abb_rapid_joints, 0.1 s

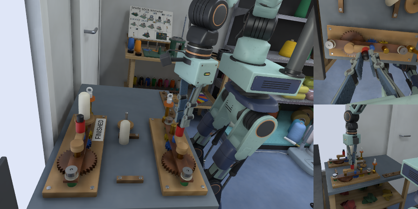R joints -58 36 -19 106 16 41 10, 381 327 147, 0 0 -100, 34 -94 0, 17. Torso joints 425. Base. Camera 572 824 447, -19 -87 -46, -98 14 15
MoveAbsJ [-57.6,35.9,-18.6,106.3,16.5,40.6,9.8], vmax, fine, tool0;
g_MoveTo 16.7;
Set_torso [424.6];
Set_base [0.0,0.0,0.0];

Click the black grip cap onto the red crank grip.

MoveAbsJ [-57.7,35.3,-18.8,106.2,16.2,41.3,10.0], vmax, fine, tool0;
g_MoveTo 7.9;
